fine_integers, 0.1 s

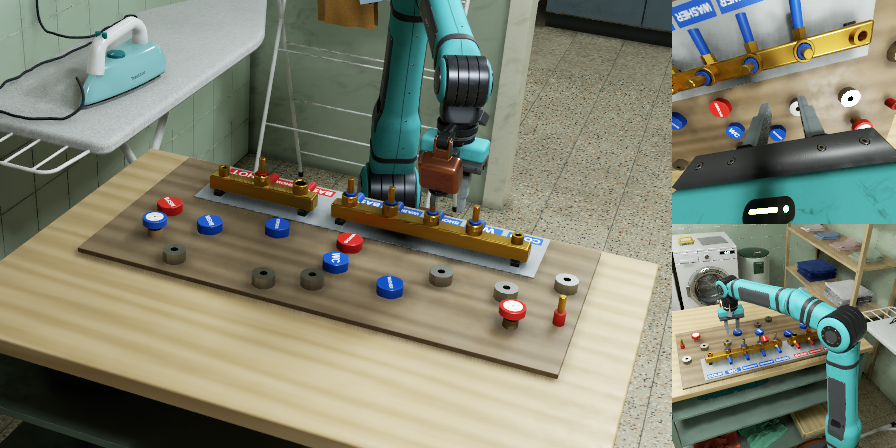R 593 369 135, 0 -1 -100, -16 99 -1, 37. Base. Camera 2171 1006 1004, -77 -42 -48, -50 86 6
59307,36881,13502,-2458,31315,-97,3749,0,0,0

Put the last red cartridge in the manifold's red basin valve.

61054,43324,12527,-2459,31313,-10,3749,-14,-22,2
